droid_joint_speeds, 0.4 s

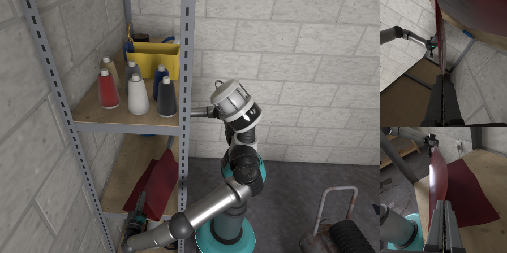R joints 5 66 -10 88 -52 77 -60, 361 -265 133, 16 86 -48, 83 -38 -42, 2. L joints 69 31 -123 43 31 91 83, 453 78 137, -5 -99 12, 80 -11 -58, 2. Torso joints 117. Camera 246 769 1079, 0 -80 -61, -100 -3 4

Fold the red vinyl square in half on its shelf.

[0.26, -0.10, -0.19, -0.18, -0.11, 0.08, 0.21, 0.99, -0.02, -0.07, -0.02, -0.13, 0.04, -0.08, 0.28, 1.00, 0.000]
